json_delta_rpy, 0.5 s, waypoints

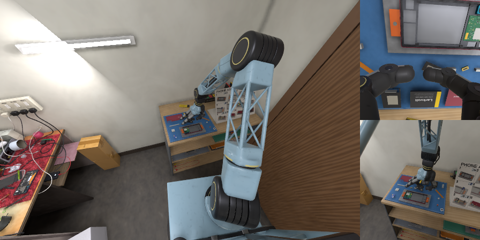R 688 -32 63, -1 6 -100, -15 99 6, 12, tips 0 -20 157, 30 124 158, 0 15 159, -30 121 160. Camera 17 193 852, 65 -9 -75, -13 -99 0

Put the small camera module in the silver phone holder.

{"arm": {"position": {"x": 31.8, "y": -31.7, "z": -20.4}, "rotation": {"roll": 0.7, "pitch": -0.1, "yaw": -0.1}, "thumb": {"thumb_x": 0.0, "thumb_y": 1.5, "thumb_z": 0.4}, "index": {"index_x": 0.0, "index_y": 1.3, "index_z": -0.7}, "middle": {"middle_x": 0.0, "middle_y": 1.7, "middle_z": 1.2}, "ring": {"ring_x": 0.0, "ring_y": 3.1, "ring_z": -2.4}}}
